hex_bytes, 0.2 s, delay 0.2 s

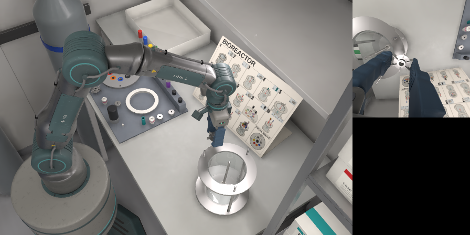R 124 988 690, -1 100 0, -22 -1 98, 45. Base. Camera 1223, 0 80 60, 100 0 0

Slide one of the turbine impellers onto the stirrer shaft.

7A37717DA800800800A07800800800
